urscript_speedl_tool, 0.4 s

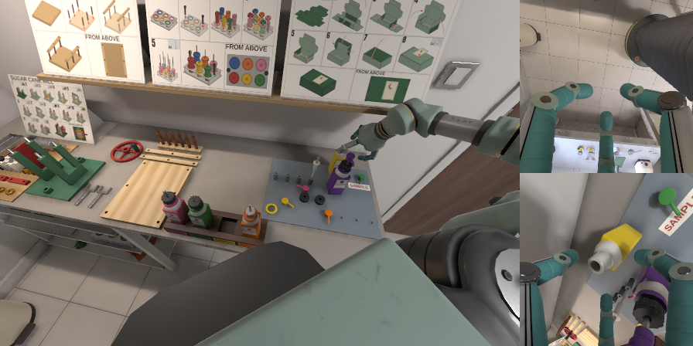R 350 503 543, -16 88 44, -26 40 -88, 77, tips 0 -47 146, 40 23 147, -40 23 147. L -489 102 -37, 0 100 0, 88 0 47, 40, tips 0 28 146, 24 -14 146, -24 -14 146. Head -25 50. Camera 686, 0 77 64, 100 0 0

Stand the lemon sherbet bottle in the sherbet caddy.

speedl(in_tool([0.002, 0.009, 0.082, 0.01, -0.03, -0.05]), a=5) # right
rq_move(116) # right
set_thumb([0.000, 0.000, 0.000]) # right
set_index([0.000, 0.000, 0.000]) # right
set_middle([0.000, 0.000, 0.000]) # right
speedl(in_tool([0.000, -0.001, 0.000, 0.00, 0.00, 0.00]), a=5) # left
rq_move(183) # left
set_thumb([0.000, 0.000, 0.000]) # left
set_index([0.000, 0.000, 0.000]) # left
set_middle([0.000, 0.000, 0.000]) # left
set_head([0.00, 0.00])
